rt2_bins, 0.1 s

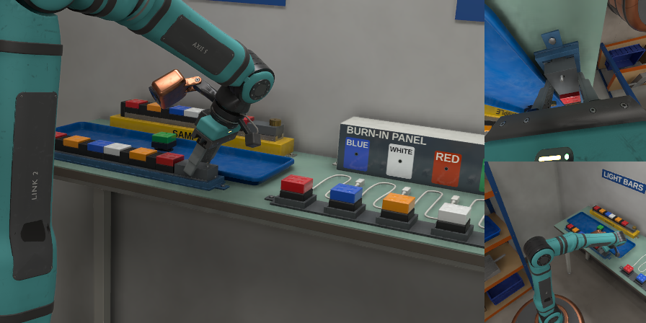R 614 -18 38, 3 47 -88, -100 6 0, 45. Camera -712 -676 453, 89 37 -26, 40 -92 5

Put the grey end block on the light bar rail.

0 128 128 128 128 128 128 116
